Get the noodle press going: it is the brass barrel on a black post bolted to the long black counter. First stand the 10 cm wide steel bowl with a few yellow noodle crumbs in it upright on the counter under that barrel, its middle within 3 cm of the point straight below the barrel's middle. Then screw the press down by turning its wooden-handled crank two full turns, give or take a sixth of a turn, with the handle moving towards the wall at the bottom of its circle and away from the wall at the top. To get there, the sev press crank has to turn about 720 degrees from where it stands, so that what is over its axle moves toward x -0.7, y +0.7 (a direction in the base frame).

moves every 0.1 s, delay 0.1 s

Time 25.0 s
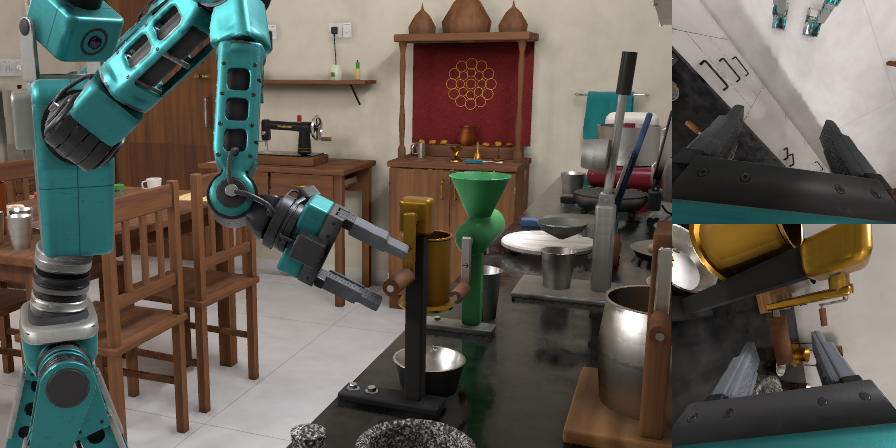C511 R513562481589544488541411482074e464471520 L461515604500600500463500593094e419472664

R469485503500500500520
R476489503
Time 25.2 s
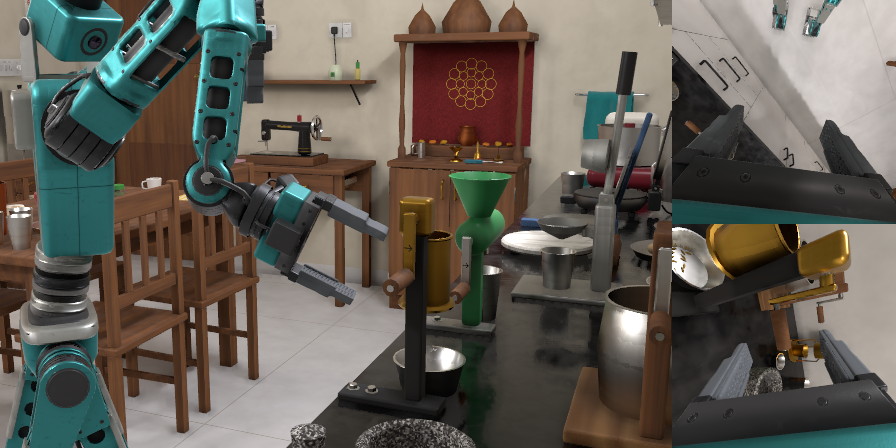C511 R508559482589544488541411482088e463470521 L460515604500600500463500593094e419472664

R485493502
R493497501
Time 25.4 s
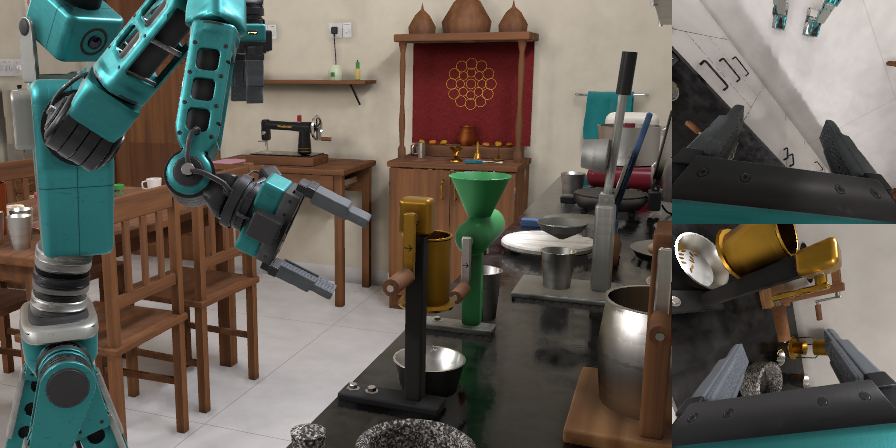C511 R503557483589544488541411482094e460467521 L460515604500600500463500593094e419472664

R498499500
hold
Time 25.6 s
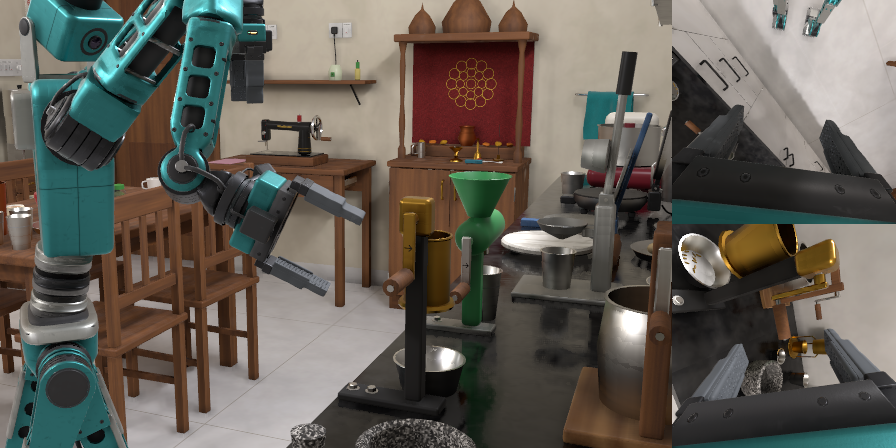C511 R502556483589544488541411482094e459466522 L460515604500600500463500593094e419472664

hold
hold
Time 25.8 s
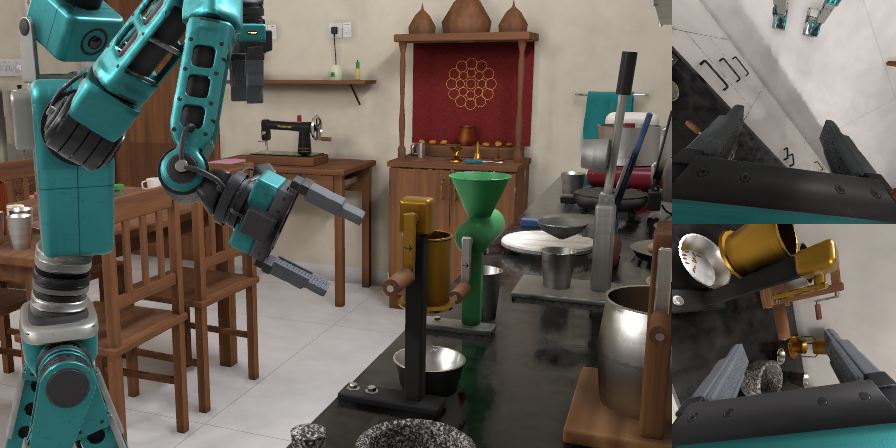C511 R502556483589544488541411482094e459466522 L460515604500600500463500593094e419472664

hold
hold
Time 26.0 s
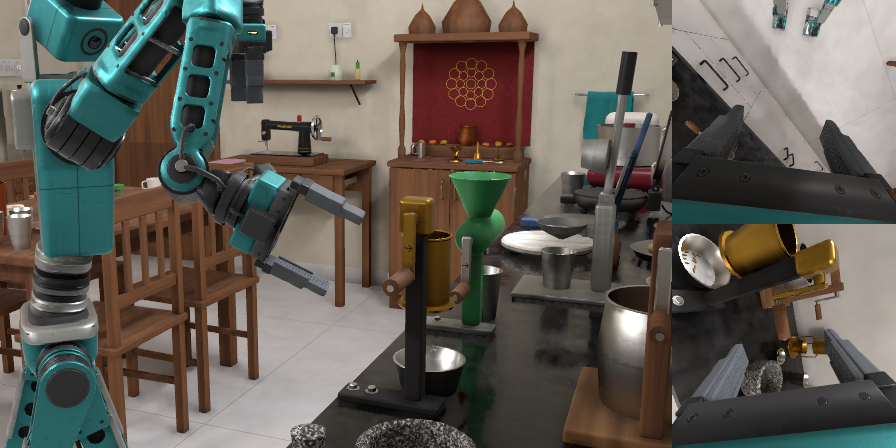C511 R502556483589544488541411482094e459466522 L460515604500600500463500593094e419472664

hold
hold
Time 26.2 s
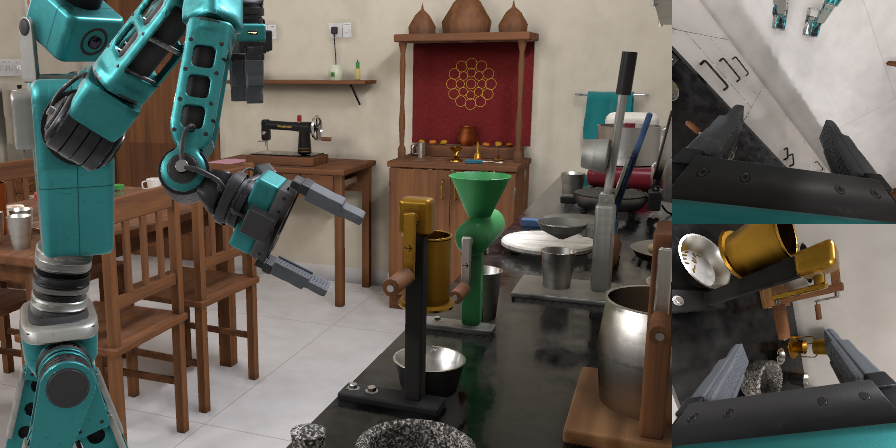C511 R502556483589544488541411482094e459466522 L460515604500600500463500593094e419472664

done
